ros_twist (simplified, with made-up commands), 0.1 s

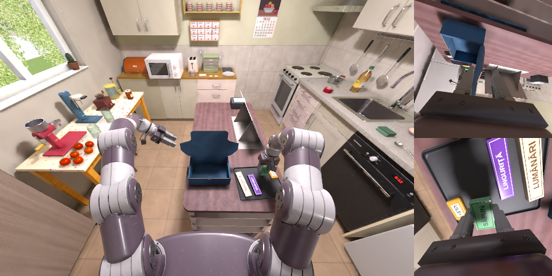R 488 -337 952, 0 0 -100, 1 100 0, 44. L 582 186 1092, 6 -73 -68, 100 8 -1, 40. Base. Camera 27 -1 1647, 72 0 -69, -1 -100 0

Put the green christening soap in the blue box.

right_twist: {linear: {x: -0.001, y: 0.130, z: 0.105}, angular: {x: -0.01, y: -0.02, z: 0.05}}
right_gripper: {position: 0.041}
left_twist: {linear: {x: -0.004, y: -0.001, z: 0.003}, angular: {x: 0.00, y: 0.00, z: 0.00}}
left_gripper: {position: 0.040}
cmd_vel: {linear: {x: 0.000, y: 0.000}, angular: {z: 0.00}}
